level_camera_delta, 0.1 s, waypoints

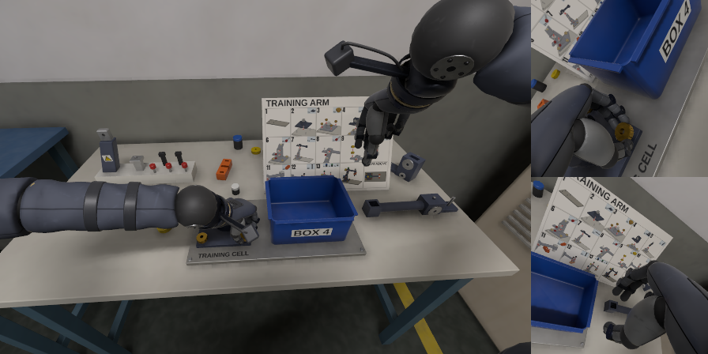R 186 229 349, 0 100 0, 21 0 98, 38, tips 15 20 124, 23 73 125, 6 73 125, -10 40 66, -21 39 59. L -52 480 343, 0 100 0, -52 0 -85, 20, tips 15 -28 124, 24 -63 125, 6 -63 125, -10 -40 64, -21 -40 58. Base. Head -13 40. Camera 521, 0 64 76, 100 0 0

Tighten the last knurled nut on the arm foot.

R500500500500500500501t500499500i500500500m500500500r500499500l499500499 L500500500500500500485t504467486i497515494m499515493r500500497l501500498 B500500500 E502500
